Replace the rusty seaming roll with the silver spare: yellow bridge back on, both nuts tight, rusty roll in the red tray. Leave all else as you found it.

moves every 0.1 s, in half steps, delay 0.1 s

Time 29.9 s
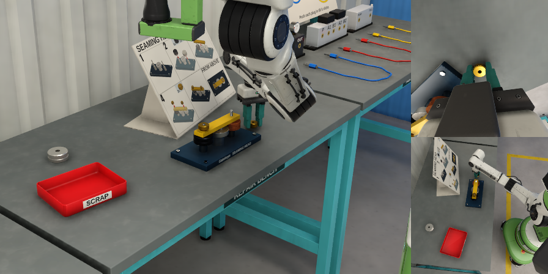C526 R547695683500600500593500537029e561637599

hold
hold
R500500498
hold
hold
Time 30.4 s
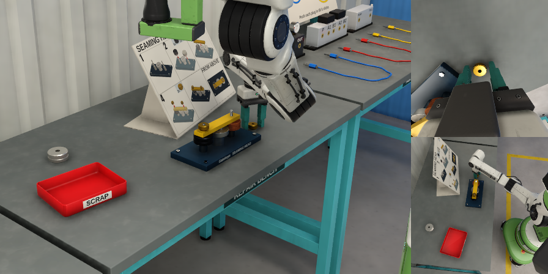C526 R547696683500600500593500537044e561637599

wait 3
R500486500500510500496
R500470500500524500500
R500444500500546500500
R498422498500568500500e519480507
R493412491500586500500e523478508
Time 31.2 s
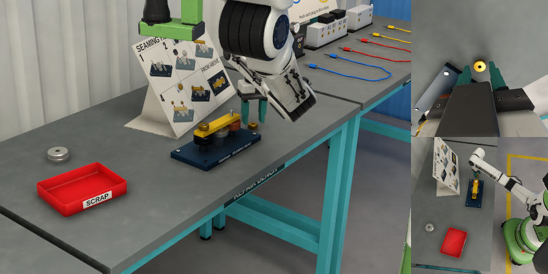C526 R546687683500600501599500512040e563636599

R488414484498594502506e505492505
R476426472498592502500
R466436458498586500500e495512491
R454454446500582500500e523504483
R448476435500580500500e542498476
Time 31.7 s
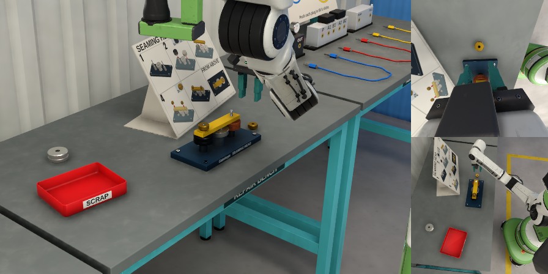C526 R542669677500600500582500442043e563636599

R441492428498578502500e543498474
R437498423498578502500e536498477
R434498420498580502500e529500480
R432498418498582502500e523500485
R432498418498584502500e516498490
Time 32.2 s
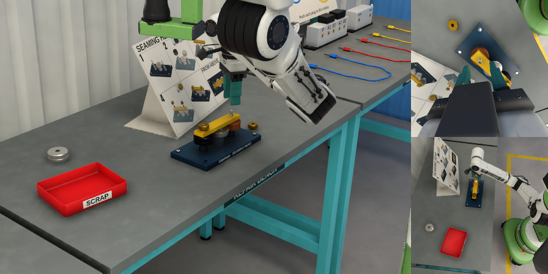C526 R526665659500600501522501402046e572636593

R441502428498578502500e509502491
R464504458500548502500e503502494
R486502486
R498500498498502500500
R500500498498500500500
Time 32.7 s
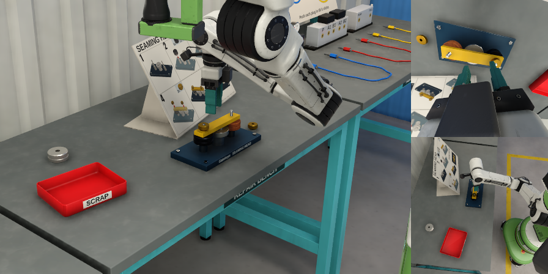C526 R515665645500600501470501405046e575637591

R500500500
hold
hold
hold
R495504493500492500500
R486508484500482500500
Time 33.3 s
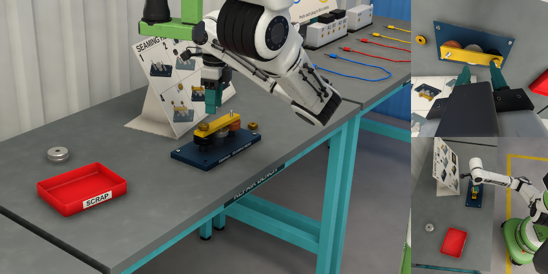C526 R515665644500600500471500404046e575636591

R478512474500468500500
R475514470500462500500
R478512472500466500500
R483508479500474500500
R490506486500482500500
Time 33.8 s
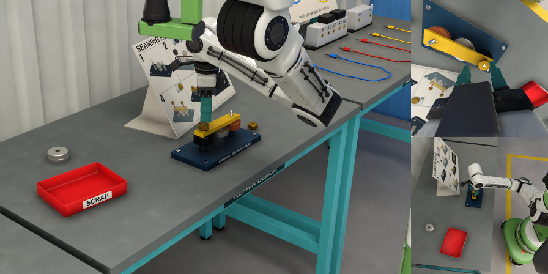C526 R509668637500600500500500400046e575637590

R493504491500490500500
R495502495500494500500
R496502497500496500500
R498500498
hold
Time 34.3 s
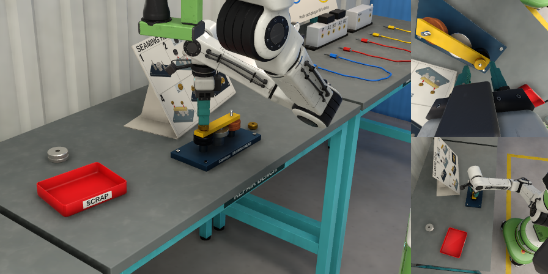C526 R508669636500600500506500400046e575637590

hold
hold
R502508500
R502518500
R500522500500502500500
R500522500
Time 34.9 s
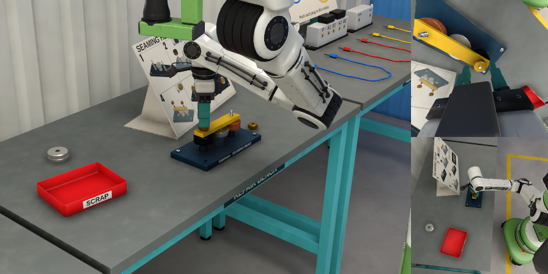C526 R508672636500600500506500400046e575638589

R500518500500502500500
R500512500
R500506500
R500502500500502500471
R500502500
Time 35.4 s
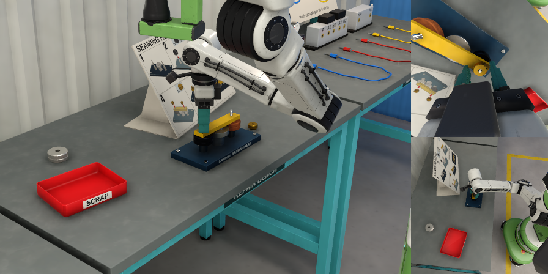C526 R508675636500600500505500400046e575639587

hold
hold
hold
hold
hold
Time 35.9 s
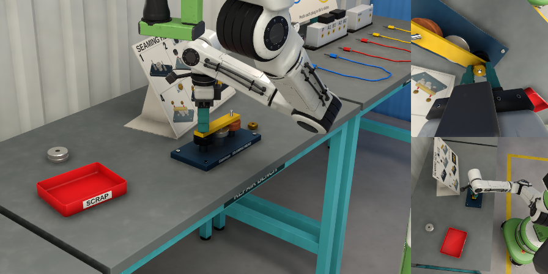C526 R508676636500600500504500400029e574640587

hold
R500500500500452500500
R500498500500404500500e534450526
R500498500500384500500
R502498500500382500500
R502498500500382500500
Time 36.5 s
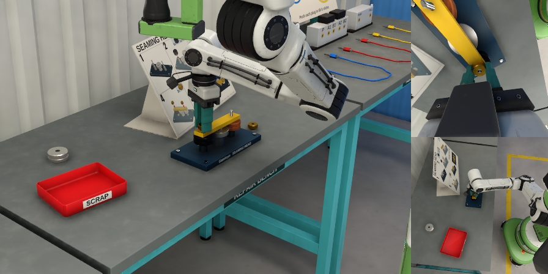C526 R508676635500600500556500417029e580632591

R502500500500382500500e525440530
R502500500500386500500e514466516
R500500502500390500500e503490505
R500500502500392500500e500498500
R500500502500392500500e502496502
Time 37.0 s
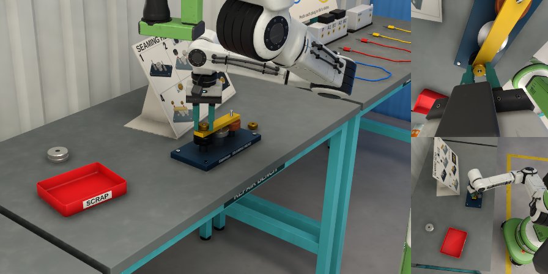C526 R508675635500600500599500516029e584622596

R500498502500394500500e501494504
R500498502500394500500e498504500
R500498502500392500500e498504498
R500498502500392502500e500500500
R500498502500392502500e502496502
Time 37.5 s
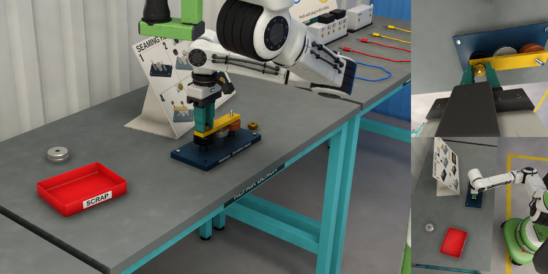C526 R509675636500600500542500591029e584622596

R498498502500394500500e501494504
R498498502500394500500e498502500
R498498502500394502500e498502500
R498498502500394502500e500502500
R498498502500394500500e498506498
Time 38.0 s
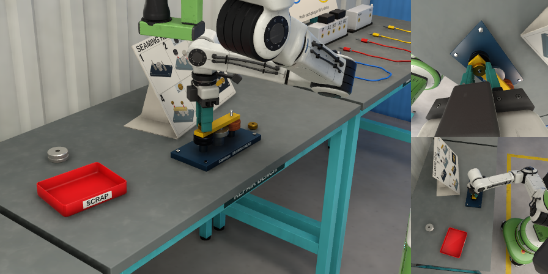C526 R509675636500600500457500590029e584621596

R498498500500392500500e500496502
R498500500500392500500e500498502
R498500500500390500500e500500500
R498498500500390500500e500500500
R498498500500388500500e498506498
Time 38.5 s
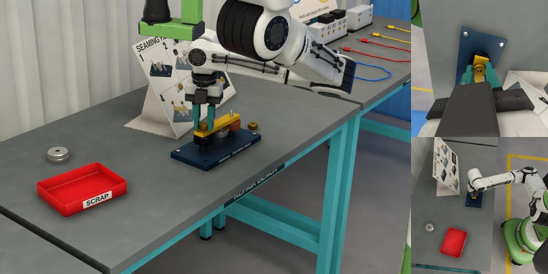C526 R508675636500600500401500513029e584621597

R498498500500388500500e502496502
R498498500500388500500e502496502
R500500500500404500511e502494502
R500500500500444500500e500502498
R500500500500478500500
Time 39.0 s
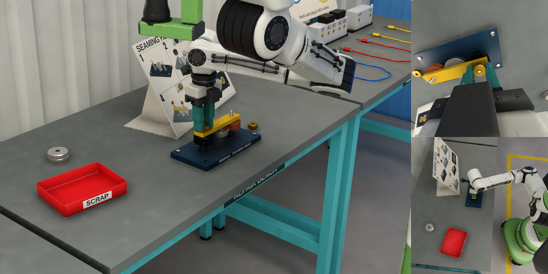C526 R508675636500600500434500425029e584621597

hold
Re498506498
hold
hold
R500498500
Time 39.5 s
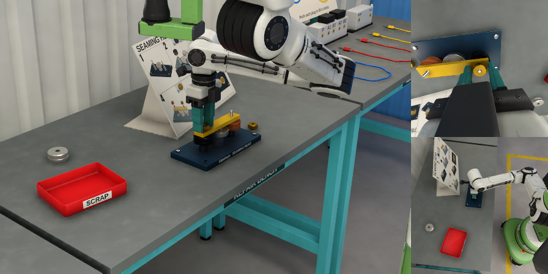C526 R508675636500600500442500419040e584622596

hold
hold
R500500500500546500500
R500500500500594500500
R500500500500614500500e476558472
R502500500500614500500
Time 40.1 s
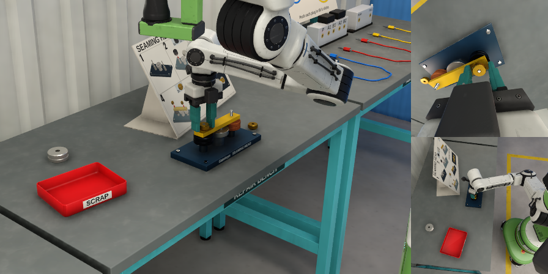C526 R508675636500600500408500461040e581629593

R500500498500614500500
R500498500500614500500e462556470
R500500500500610500500e471540479
R500500500500606500500e482522489
R502500500500604498500e494506497
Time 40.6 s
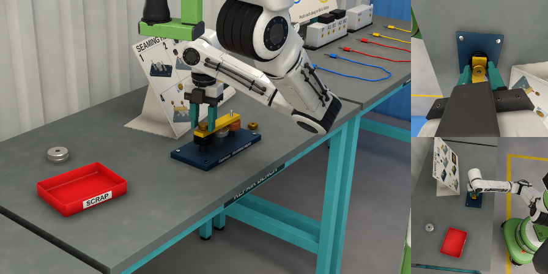C526 R508675636499600500419499558040e574641587

R500500498500604500500e502496502
R500500500500604500500e505494505
R500498500500604500500e496504499
R500498500498604500500e496504499
R500500498498604500500e502496500
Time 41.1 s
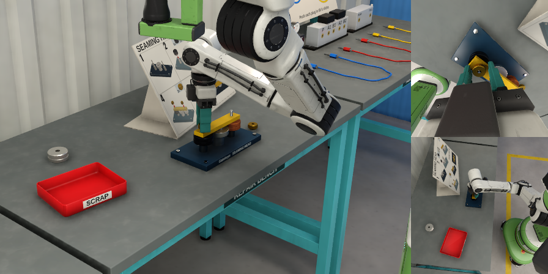C526 R508675636500600500501500600040e574641587

R500500500500604500500e498502498
R500500500500604500500e497506495
R500500500500604500500e502500500
R500498500500604500500e506494503
R500498500500604500500e498502498
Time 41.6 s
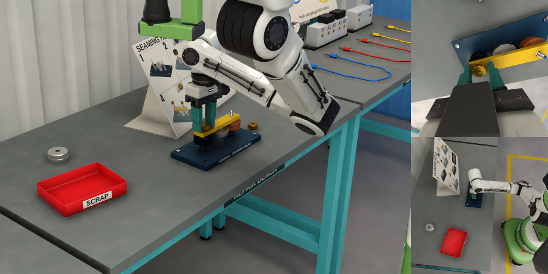C526 R508675636500600500576500565040e574641586

R500500500500606500500e496504497
R500500498500606500500e502500500
R500500500500604500500e506496503
R500500500500604500500e502498500
R500500500500586500482e507490505
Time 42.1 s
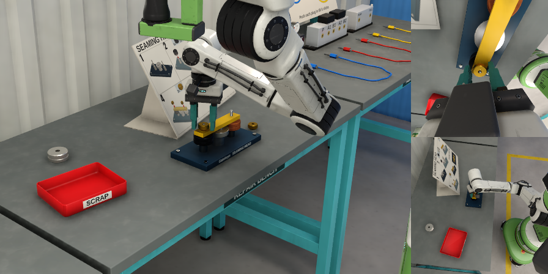C526 R508675636500600500597500474040e574641587

R500498500500550500500e513484508
Re515482508
R500500500500500502500e515482508
R498500500500472502500e520474513
R498500500500430500500
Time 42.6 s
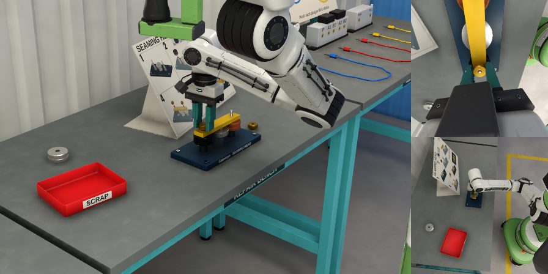C526 R508675636500600500587500451029e578636589

R498500500500398500492e523460520
R498500500500388500500
R500500500500388500500
R500500500500390500500
R500500500500390500500e514466516
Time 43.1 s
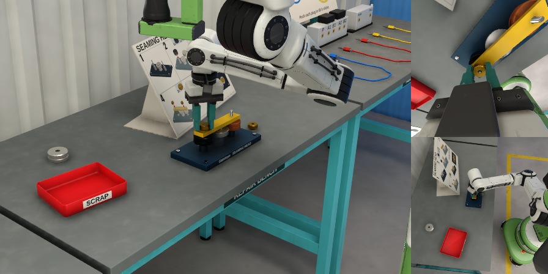C526 R508675636500600500593500536029e582626594

R500500500500390500500e504494503
R500500500500390500500e500504498
R500500500500390500500e500500500
R500500500500390500500e500500500
R500500500500390500500e502496500
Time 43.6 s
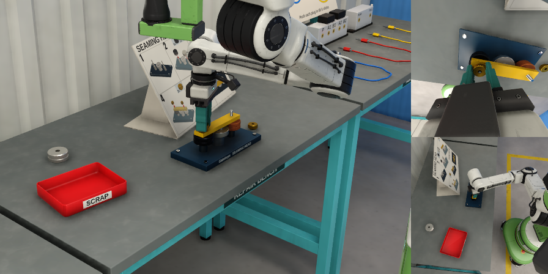C526 R508675636500600500519500598029e584622596

R500500500500390500500e500502498
R500500500500390500500e499508496
R500500500500390500500e502498500
R500500500500390500500e502498500
R500500502500390500500e500500500
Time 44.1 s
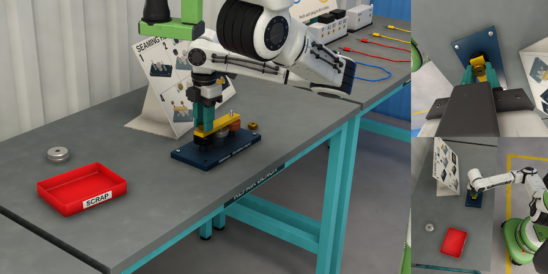C526 R508675636500600500427500568029e584622596

R500500502500390500500e500502500
R500500502500388500500e498506498
R500500502500388500500e502496502
R500500502500390500500e500498500
R500500502500390500500e501492504
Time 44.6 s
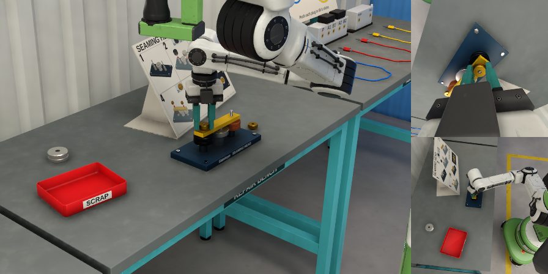C526 R508675635500600500404500473029e584622596

R500500502500390500500e502496502
R498500502500408500511e502496502
R498500502500448500500e498504498
R498500502500480502500
hold
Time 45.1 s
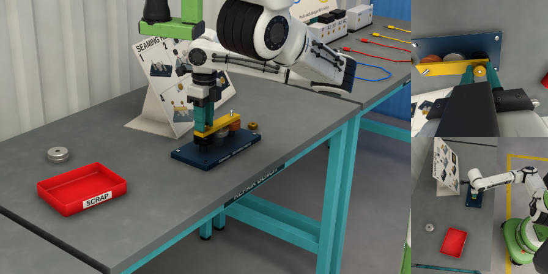C526 R508675636500600500448500415040e584621596

R500500500500500500500
hold
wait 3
R500500500500548500500e490528488
R500500500500596500500
R500500500500616500500e474558472
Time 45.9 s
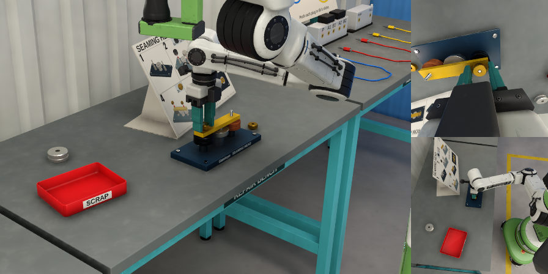C526 R508675636500600500429500429040e583623596

R502498500500616500500
R500500498500616500500e466558470
R500500500500616498500
R500500500500612500500
R500500500500608500500e476530484
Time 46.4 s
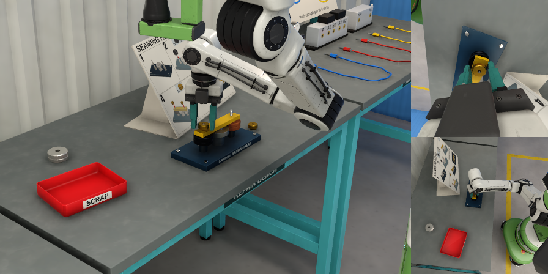C526 R508675636500600500404500528040e576638588

R500500500498606500500e487514494
R500500500498604498500e492506499
R500500500500606498500e496502499
R500498500500606500500e502498500
R500498500500606500500e506494503
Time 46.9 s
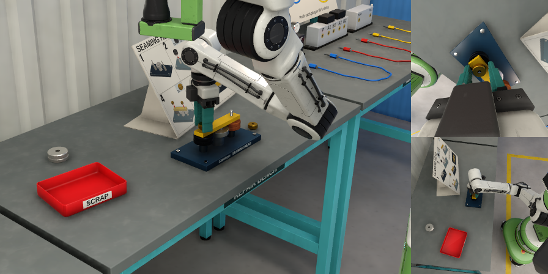C526 R508675636500600500469500595040e572643585

R500500500500606500500e496504497
R500500500500606500500e495506495
R500500498500606500500e500500500
R500498500500606500500e504496503
R500500500500604500500e496506497
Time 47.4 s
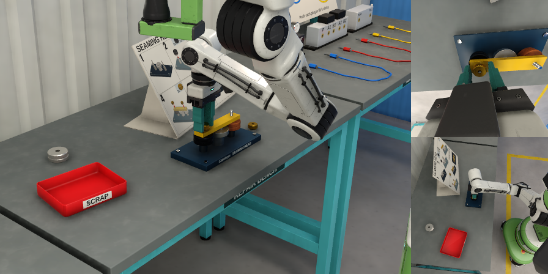C526 R508675636500600500562500579040e572643585

R500500500500604500500e494506497
R500500500500606500500e500500500
R500498500500606500500e502498502
R500500500500608500500e493508495
R500500500500612500482e487514492
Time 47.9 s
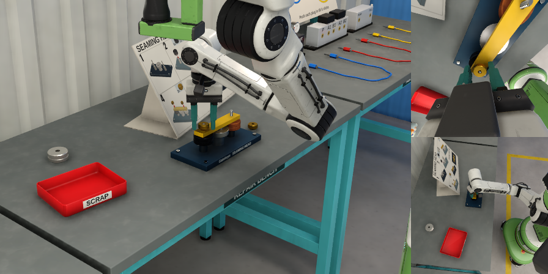C526 R508675636500600500600500494040e571643585

R500500500500588500500e495506495
R500498500500546500500e504496501
R500498500e511488506
R500500500500498500500e517484509
R498500500500466502500e526474516
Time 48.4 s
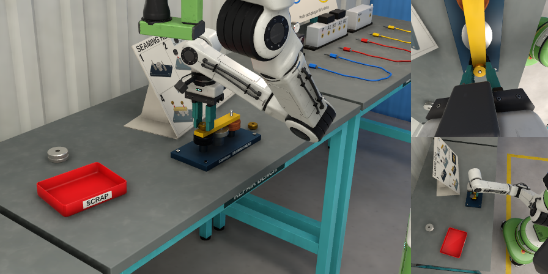C526 R508675636500600500584500445029e571644585

R498500500500422502500
R498500500500392500492
R498500500500384500500
R500500500500386500500e527454523
R500500500500388500500
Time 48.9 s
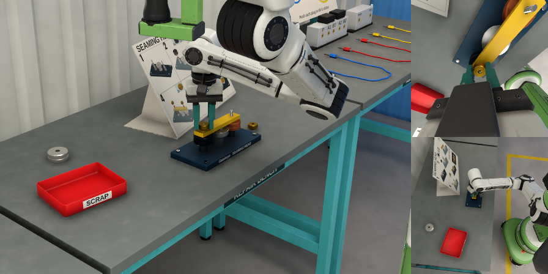C526 R508675636500600500598500522029e579633591

R500500498500388500500
R500500498500386500500
R500500500500386500500e514466516
R500500500500388500500e502496502
R500500500500390500500e499506496
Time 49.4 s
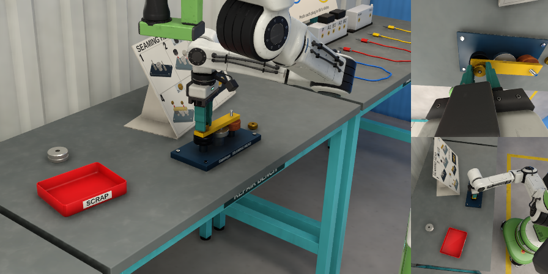C526 R508675636500600500531500595029e584621597

R500500500500390500500e500502498
R500500500500390500500e499506496
R500500500500390500500e504496501
R500500500500390500500e502498500
R500500502500388500500e498506498
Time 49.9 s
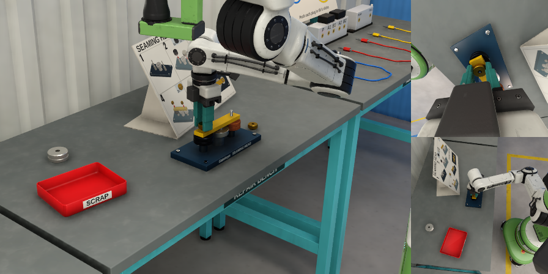C526 R508675636500600500436500577029e584622596

R500500502500388500500e500502498
R500500502500390500500e500502498
R500500502500390500500e502496502
R500500502500390500500e502498502
R500500502500390500500e498506498
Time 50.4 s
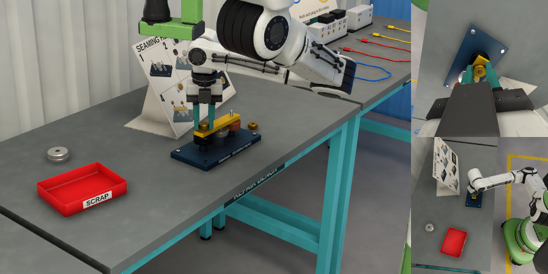C526 R508675635500600500401500485029e584622596

R500500502500388500500e502494502
R500500502500390500511
R498500502500424500500e506478511
R498500502500464500500
Re497512495
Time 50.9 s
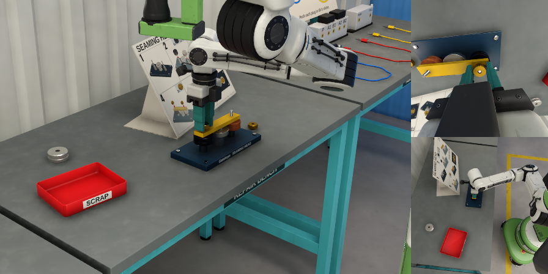C526 R508675636500600500447500415040e585618598

hold
hold
hold
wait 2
R500500500500548500500
R500500500500594500500
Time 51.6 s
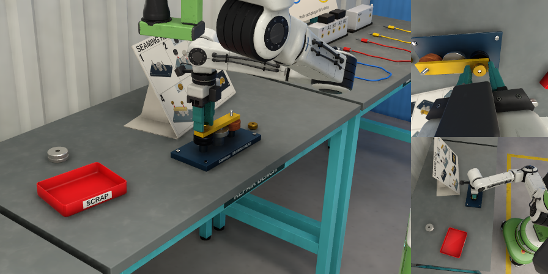C526 R508675636500600500444500417040e584621597

R500500500500614500500
R502500500500616500500e474558472
R502500500500616500500
R500500500500616500500
R500500500500612500500e462554472
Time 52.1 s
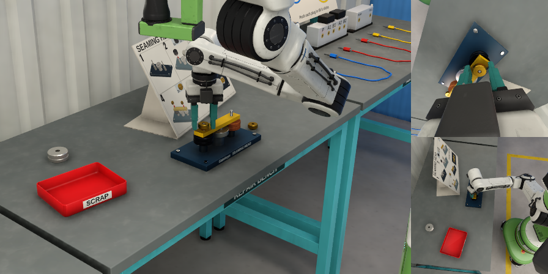C526 R508675636500600500400499496040e579633591

R500500500500608500500e465544476
R500500500500606498500e478526488
R500500500500604498500e492508499
R498500498498604500500e500500502
R500498500500606500500e500498500
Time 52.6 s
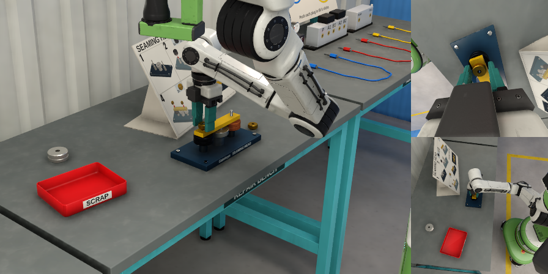C526 R508675636500600500443500582040e573642586

R500498500500606500500e498500500
R500500500500604500500e498502500
R500500500500606500500e500500500
R500500500500606500500e500500500
R500500500500606500500e500500500
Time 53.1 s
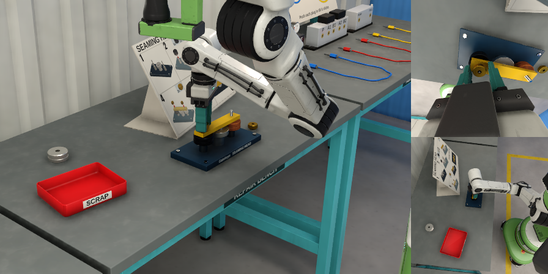C526 R508675636500600500544500590040e573642586

R500500500500606500500e502498502
R500498500500604500500e498502500
R500498500500604500500e496504497
R500500498500606502500e498502498
R500500500500606502500e504496501
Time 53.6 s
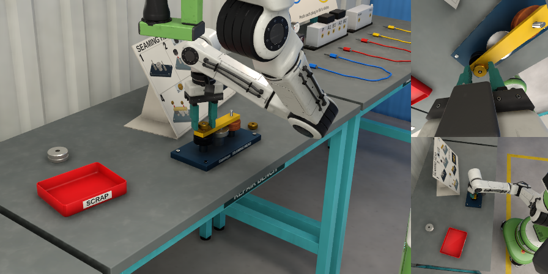C526 R508675636500600500597500524040e572642586

R500500500500606500500e506494503
R500500500498588500482e503494505
R500500500500550500500e505494505
Re511488506
R500498498500500500500e515484508
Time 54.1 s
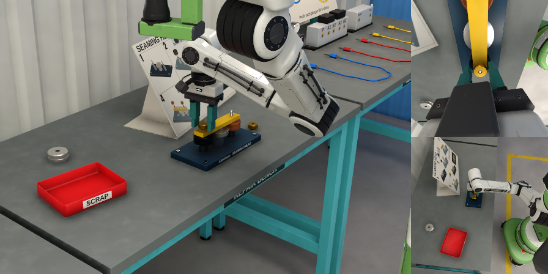C526 R508675636500600500584500446033e574640587

R498498500500474502500e520474513
R500498500500430500500
R500498500500398500492
R500498500500388500500e525458522
R500498500500388500500
